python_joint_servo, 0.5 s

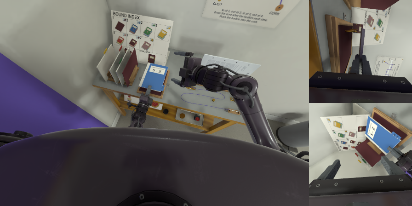R joints 7 34 -15 127 -49 -37 -9, 503 -66 280, 67 55 -50, -60 0 -80, 110. L joints -5 15 -45 79 36 17 -70, 516 65 64, 98 -21 0, 0 0 100, 5. Torso joints 778. Base. Camera 115 4 707, 42 3 -91, 8 -100 0
right.servo_j([0.119, 0.599, -0.259, 2.225, -0.853, -0.648, -0.165])
right.gripper.move(0.110)
left.servo_j([-0.093, 0.254, -0.789, 1.375, 0.635, 0.305, -1.219])
left.gripper.move(0.005)
torso.move(0.778)
base.move(0.000, 0.000, 0.000)

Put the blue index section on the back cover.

right.servo_j([0.118, 0.599, -0.259, 2.225, -0.852, -0.647, -0.166])
left.servo_j([-0.088, 0.244, -0.789, 1.345, 0.639, 0.323, -1.218])
left.gripper.move(0.000)
